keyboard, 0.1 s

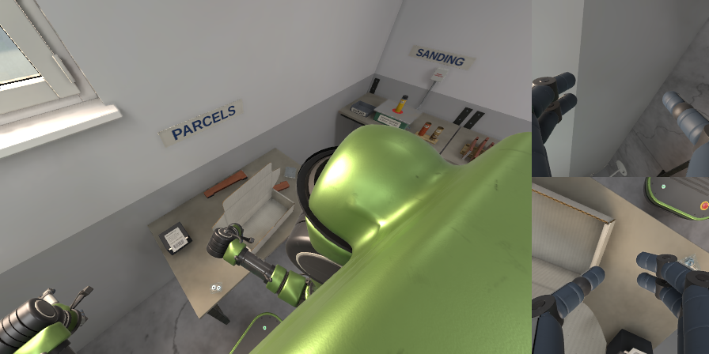R -117 848 344, 7 100 4, -22 6 -97, 31, tips 0 -24 145, 12 24 147, -12 24 147. L -608 697 98, -68 63 38, 55 78 -31, 87, tips 0 52 146, 12 -52 147, -12 -52 147. Base. Head -50 48. Camera 1838, 0 75 66, 100 0 0

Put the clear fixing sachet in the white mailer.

R> a13 f10 s17 q4
